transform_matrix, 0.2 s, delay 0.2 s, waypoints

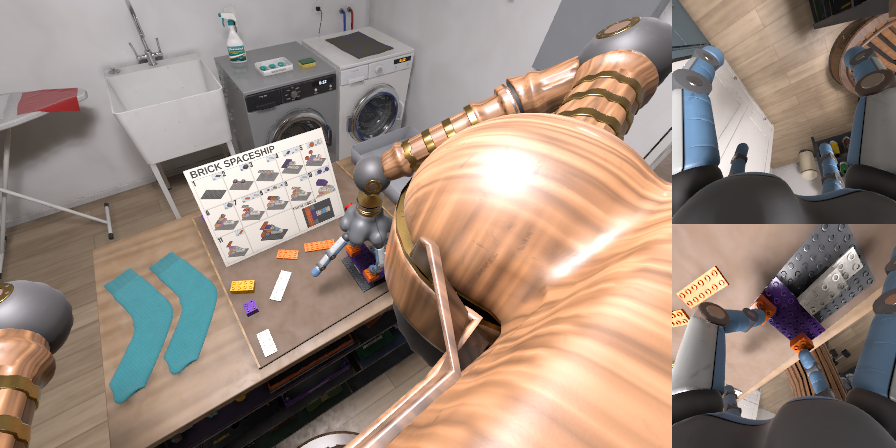R 360 -503 958, 0 0 -100, -94 35 0, 77, tips 0 -48 179, 146 0 158, 0 48 179, -146 0 157. L 554 476 1067, 0 0 -100, 0 -100 0, 195, tips 0 110 179, 110 0 179, 0 -110 179, -110 0 179. Base. Head -50 48. Camera 87 -63 1665, 43 -50 -75, -76 -65 0
right matrix: -0.352 -0.936 0.001 0.360 -0.936 0.352 0.005 -0.503 -0.005 0.001 -1.000 0.958; gripper: 0.077; thumb: 0.000 -0.048 0.179; index: 0.146 0.000 0.158; middle: 0.000 0.048 0.179; ring: -0.146 0.000 0.157
left matrix: 1.000 0.000 -0.002 0.554 0.000 -1.000 0.002 0.476 -0.002 -0.002 -1.000 1.067; gripper: 0.195; thumb: 0.000 0.110 0.179; index: 0.110 0.000 0.179; middle: 0.000 -0.110 0.179; ring: -0.110 0.000 0.179
base: 0.000 0.000 0.000
head: -0.866 0.844

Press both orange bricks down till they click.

right matrix: -0.351 -0.936 0.018 0.361 -0.937 0.351 0.001 -0.503 -0.007 -0.016 -1.000 0.951; gripper: 0.078; index: 0.145 0.000 0.159; middle: 0.000 0.049 0.179
left matrix: 1.000 0.000 -0.001 0.555 0.000 -1.000 0.000 0.476 -0.001 0.000 -1.000 1.067
